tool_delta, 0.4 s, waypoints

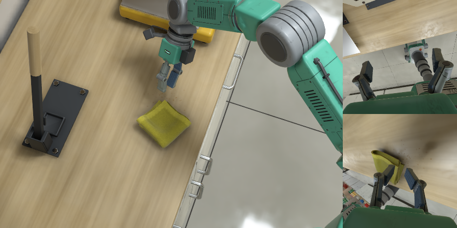R 13 1320 662, -21 83 -51, 62 52 59, 26. L -161 1028 67, 0 100 0, 37 0 93, 116. Base. Camera 1377, 2 92 40, 100 -2 0

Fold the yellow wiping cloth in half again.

R502490508492481455500 L500500500
